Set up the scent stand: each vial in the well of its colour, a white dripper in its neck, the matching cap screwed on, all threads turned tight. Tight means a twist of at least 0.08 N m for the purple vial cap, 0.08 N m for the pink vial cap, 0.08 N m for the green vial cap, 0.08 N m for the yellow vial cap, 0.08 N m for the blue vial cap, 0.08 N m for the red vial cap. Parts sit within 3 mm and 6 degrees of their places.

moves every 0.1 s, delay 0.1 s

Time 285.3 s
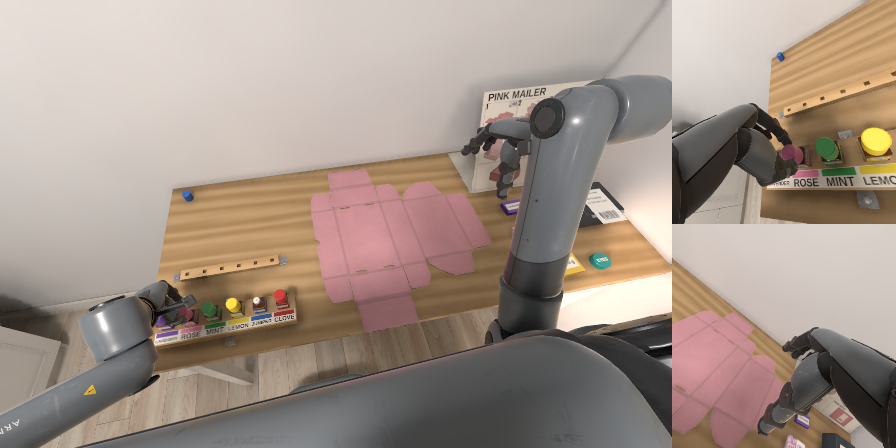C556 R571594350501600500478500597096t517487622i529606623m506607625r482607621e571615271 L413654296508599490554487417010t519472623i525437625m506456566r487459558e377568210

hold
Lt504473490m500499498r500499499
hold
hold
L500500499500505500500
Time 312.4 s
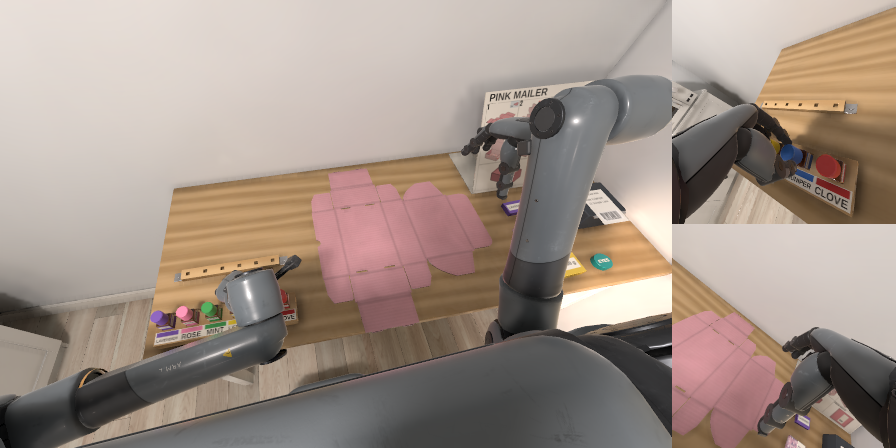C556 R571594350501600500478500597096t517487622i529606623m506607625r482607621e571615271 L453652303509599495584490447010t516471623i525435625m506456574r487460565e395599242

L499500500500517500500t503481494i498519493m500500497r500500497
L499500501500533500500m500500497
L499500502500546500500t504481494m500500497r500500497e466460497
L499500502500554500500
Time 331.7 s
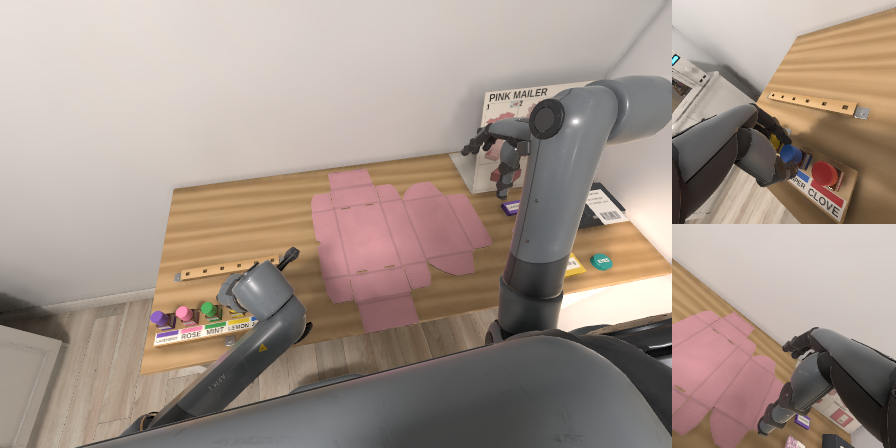C556 R571595350501600500478500597096t517487622i529606623m506607625r482607621e571615271 L454653303511599497594489468012t517474624i525434625m506456575r487460566e419615223

Lt500498499i500504499
L500500500500500500500t501491498i499510497m500500498r500500498
Lt502483495i499516494m500500497r500500497
Lt502480494i499518493
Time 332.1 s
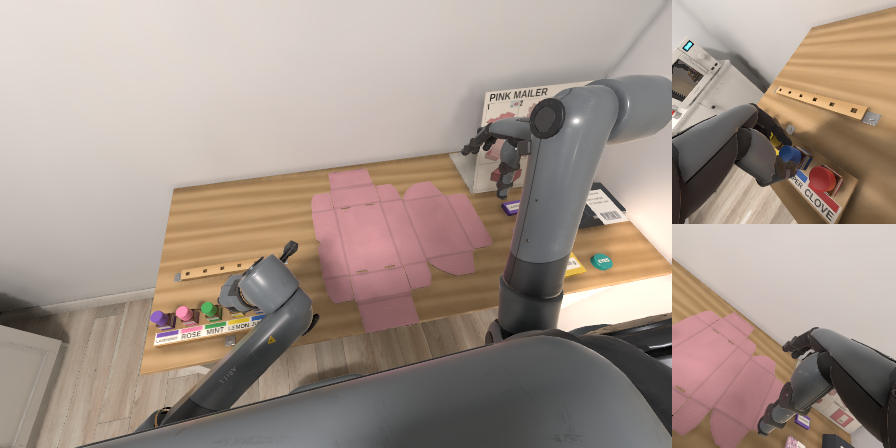C556 R571594350501600500478500597096t517487622i529606623m506607625r482607621e571615271 L454653303511599497596489475011t517473623i525436625m506456574r487460565e424617224

Lt502480494i498519493m500500497r500500497
L500499500500507500500m500500497r500500497
L500499500500521500500m500500497
L499500501500536500500t505481494m500500497r500500497
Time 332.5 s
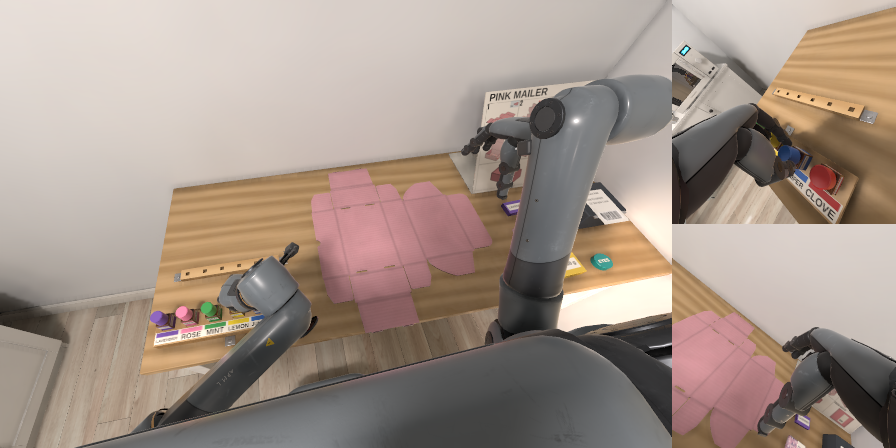C556 R571594349501600500478500597096t517487622i529606623m506607625r482607621e571615271 L454653303510599496594489467009t515471623i525437625m506456570r487460562e422617224

L498500501500549500500e445472494
L498500502500556499500m500500497r500499497
L499500502500559499500
L500500502500559499500t505482495m500500497r500499498e447452503
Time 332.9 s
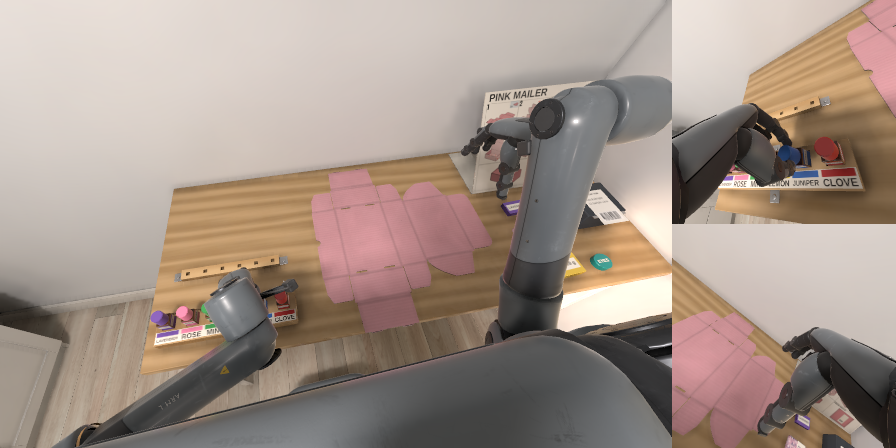C556 R571595350501600500478500597096t517487622i529606623m506607625r482607621e571615271 L453654304505599490548489413009t515471623i525436625m506456567r487459558e402606222

L501500502500559499500
L501500502500558499500
L501500502500557499500m500499498r500499499
L500499502500552499500
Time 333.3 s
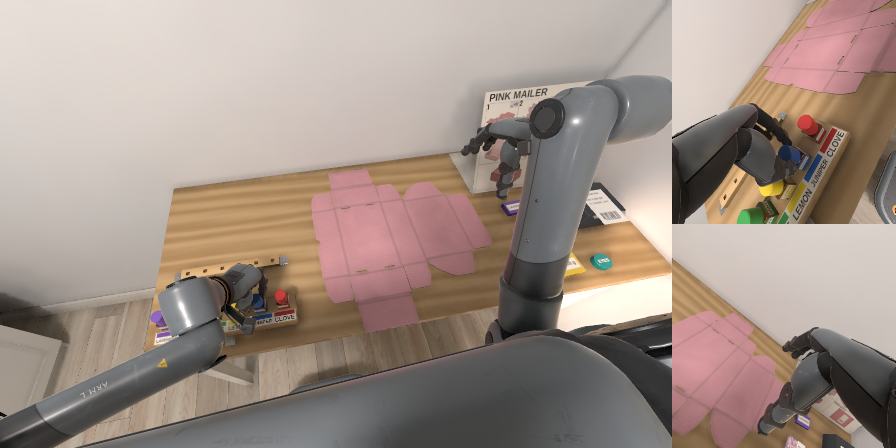C556 R571594350501600500478500597096t517487622i529606623m506607625r482607621e571615271 L453654304496599490465489407009t516472623i525436625m506456565r487458557e383586226

L500499502500545499500
L500499502500532499500
L500499501500515499500
hold
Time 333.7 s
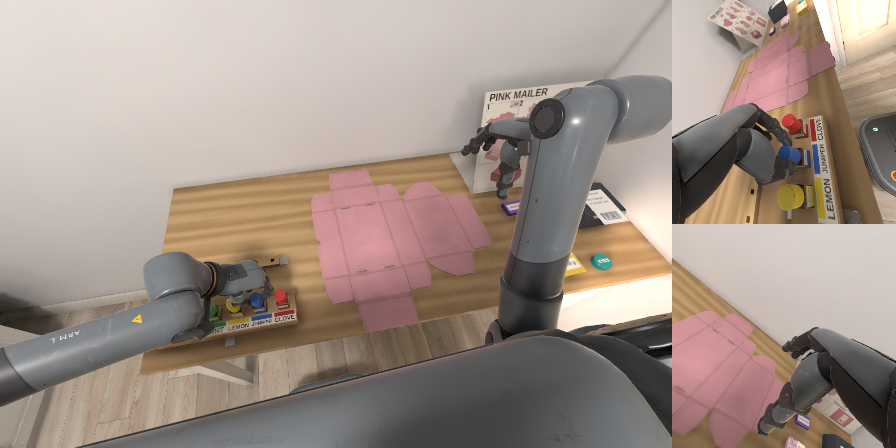C556 R571595349501600500478500597096t517487622i529606623m506607625r482607621e571615270 L454653305493600494420490441009t516472623i525436625m506455563r486457556e376571238

hold
hold
L500500501500511500500t504480494i498520493
L501500501500523500500t504485496i499515495
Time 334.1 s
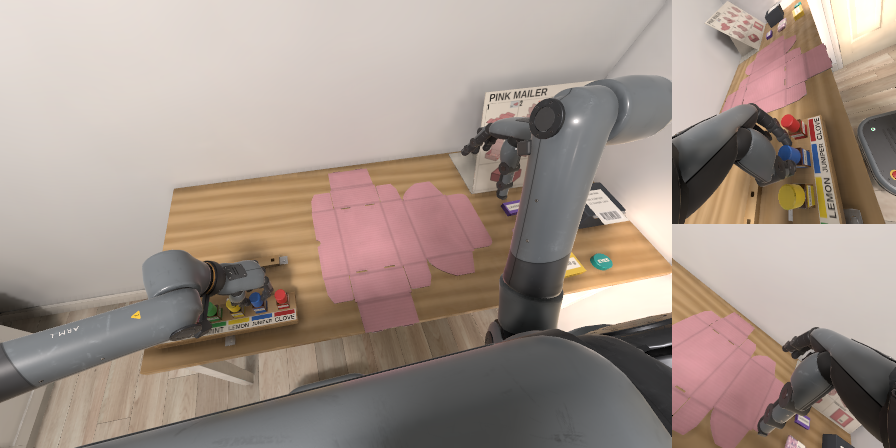C556 R571594350501600500478500597096t517487622i529606623m506607625r482607621e571615271 L454653305493600494418491443009t516471623i525436625m506455563r486457556e376570239

L501500501500527500500t504487496i499514495
L501500500500526500500t504484496i498517494
L501499500500525500500t503481494i498520492e503488523
L501499500500523500500t502477493i498522491
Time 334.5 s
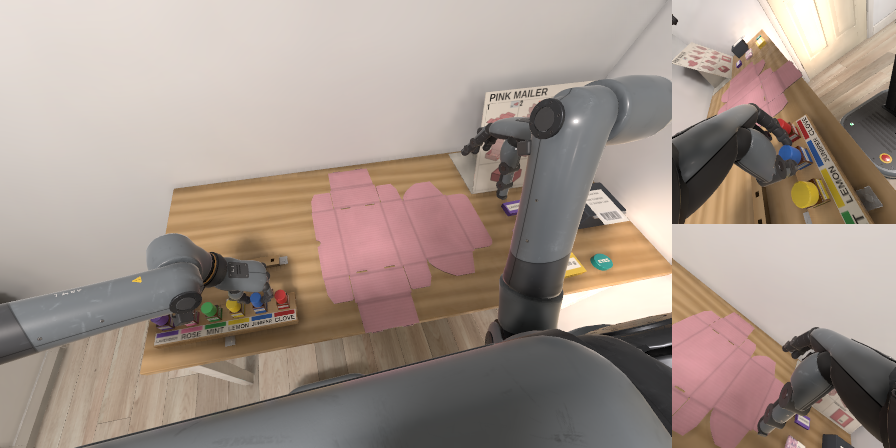C556 R571594350501600500478500597096t517487622i529606623m506607625r482607621e571615271 L454653305492600498403491478010t518472623i525436625m506455563r486457556e376564248

L501500500500522500500t502475491i498525489
L501500500499522500500t503473490i498527488
L501500500500522500500
L501500500500521500500t502473490
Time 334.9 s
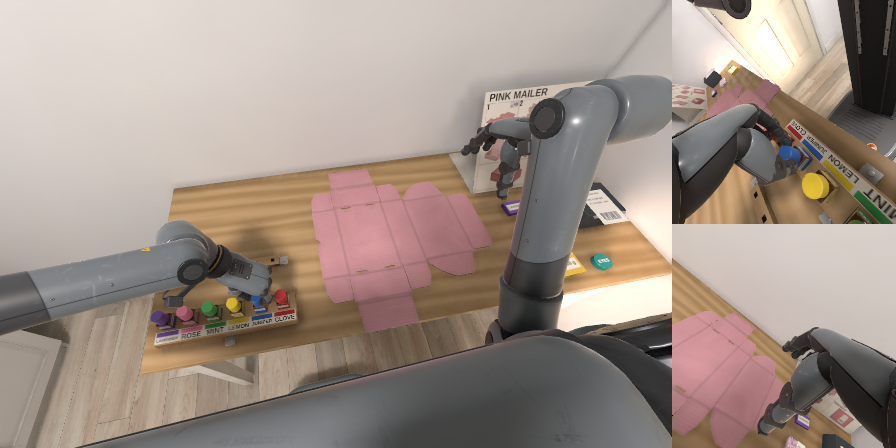C556 R571594350501600500478500597096t517487622i529606623m506607625r482607621e571615271 L454653305492600500401492511009t518471623i525437625m506455563r486457556e378562255

L501500500500521500500
L501500500500521501500
L501500500500516501500
L501500501500511500500
